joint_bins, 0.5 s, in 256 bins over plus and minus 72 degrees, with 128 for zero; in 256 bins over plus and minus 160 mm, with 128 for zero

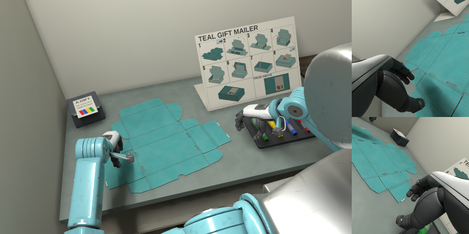R joints 34 12 -33 108 22 -79 12, 511 -44 946, 11 11 -99, 86 49 15, 46, tips 15 16 124, 21 78 126, 4 77 125. L joints 27 50 -13 95 53 -58 2, 553 381 942, 15 -5 -99, -97 20 -16, 46, tips 15 -16 125, 21 -78 126, 4 -77 125. Torso joints 343. Base. Camera -122 323 1666, 73 -15 -67, -27 -96 -7

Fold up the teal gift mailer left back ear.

142 129 116 101 162 156 95 105 128 129 128 128 125 128 128 125 128 153 114 121 83 150 141 79 105 128 127 127 128 131 128 128 131 128 128 128 128 128
